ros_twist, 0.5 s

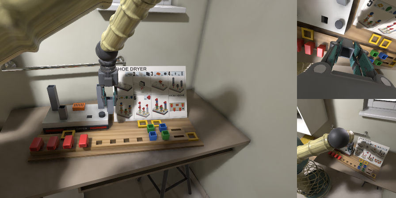R 702 -189 194, 0 0 -100, 48 -88 0, 31. Camera 72 -561 633, 83 24 -51, 32 -95 6

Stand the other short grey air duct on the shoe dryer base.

twist: {linear: {x: -0.017, y: 0.207, z: -0.043}, angular: {x: 0.00, y: 0.00, z: 0.00}}
gripper: {position: 0.025}
